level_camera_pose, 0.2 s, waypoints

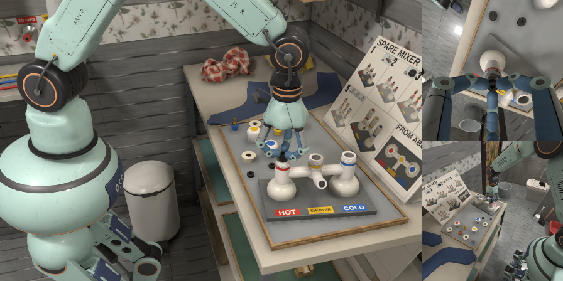R 136 509 708, 0 100 0, 99 0 15, 13, tips 0 -15 133, 13 7 133, -13 7 132. Base. Camera 645, -3 54 84, 100 6 0
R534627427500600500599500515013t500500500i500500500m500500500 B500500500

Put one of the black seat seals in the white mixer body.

R534629427500600500599500515000t500502498i497497498m503499498
